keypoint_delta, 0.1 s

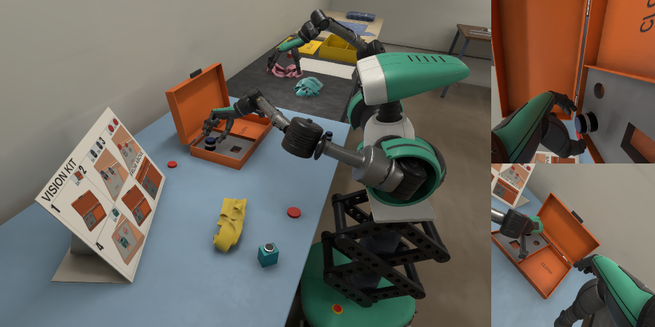R 184 425 1278, 0 100 0, -99 0 15, 96, tips 15 -12 123, 21 106 124, 4 106 125, -13 107 122, -28 104 102. L -84 628 1072, -45 75 -48, 74 1 -67, 56, tips 15 -11 124, 24 -82 125, 6 -83 125, -10 -40 64, -22 -39 59. Base. Camera 1555, 4 57 82, 100 -6 0

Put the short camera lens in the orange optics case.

R500500499501499501501499501 L519456477507511513510507502t500500500i500499500m500500500r500500501l500500500
